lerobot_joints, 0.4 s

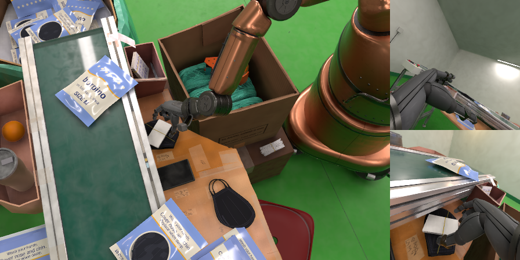R joints 47 64 16 67 72 -51 -17, 505 -624 690, 43 -24 -87, -47 -88 1, 43, tips 13 1 105, 13 78 105, 5 36 62, -8 34 55. L joints 32 63 8 102 102 80 -106, 527 121 855, 15 -99 5, -92 -16 -36, 81, tips 13 10 103, 18 -89 104, 3 -89 105, -11 -90 102. Torso joints 21. Camera 928 -362 1731, -39 -15 -91, -35 94 0
{"right_j1.pos": 47.0, "right_j2.pos": 63.8, "right_j3.pos": 16.2, "right_j4.pos": 67.0, "right_j5.pos": 72.4, "right_j6.pos": -51.1, "right_j7.pos": -17.4, "right_grip.pos": 53, "right_thumb_x.pos": 12.9, "right_thumb_y.pos": 1.5, "right_thumb_z.pos": 104.7, "right_index_x.pos": 13.1, "right_index_y.pos": 77.7, "right_index_z.pos": 105.4, "right_middle_x.pos": 5.3, "right_middle_y.pos": 36.2, "right_middle_z.pos": 62.5, "right_ring_x.pos": -8.3, "right_ring_y.pos": 33.9, "right_ring_z.pos": 55.3, "left_j1.pos": 32.0, "left_j2.pos": 63.1, "left_j3.pos": 7.6, "left_j4.pos": 101.7, "left_j5.pos": 101.8, "left_j6.pos": 80.3, "left_j7.pos": -105.7, "left_grip.pos": 100, "left_thumb_x.pos": 12.6, "left_thumb_y.pos": 10.3, "left_thumb_z.pos": 103.3, "left_index_x.pos": 17.8, "left_index_y.pos": -89.0, "left_index_z.pos": 104.3, "left_middle_x.pos": 3.3, "left_middle_y.pos": -89.5, "left_middle_z.pos": 105.3, "left_ring_x.pos": -10.6, "left_ring_y.pos": -90.1, "left_ring_z.pos": 102.1, "t1.pos": 21.4}

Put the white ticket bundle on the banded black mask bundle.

{"right_j1.pos": 46.5, "right_j2.pos": 51.2, "right_j3.pos": 16.1, "right_j4.pos": 88.9, "right_j5.pos": 69.6, "right_j6.pos": -55.3, "right_j7.pos": -6.3, "right_grip.pos": 54, "right_thumb_x.pos": 12.9, "right_thumb_y.pos": 1.0, "right_thumb_z.pos": 104.7, "right_index_x.pos": 13.2, "right_index_y.pos": 77.8, "right_index_z.pos": 105.4, "right_middle_x.pos": 5.3, "right_middle_y.pos": 36.3, "right_middle_z.pos": 62.0, "right_ring_x.pos": -8.2, "right_ring_y.pos": 34.1, "right_ring_z.pos": 54.9, "left_j1.pos": 31.9, "left_j2.pos": 63.1, "left_j3.pos": 7.6, "left_j4.pos": 101.7, "left_j5.pos": 101.8, "left_j6.pos": 80.2, "left_j7.pos": -105.8, "left_grip.pos": 100, "left_thumb_x.pos": 12.6, "left_thumb_y.pos": 10.3, "left_thumb_z.pos": 103.3, "left_index_x.pos": 17.8, "left_index_y.pos": -89.0, "left_index_z.pos": 104.3, "left_middle_x.pos": 3.3, "left_middle_y.pos": -89.5, "left_middle_z.pos": 105.3, "left_ring_x.pos": -10.6, "left_ring_y.pos": -90.1, "left_ring_z.pos": 102.1, "t1.pos": 21.4}
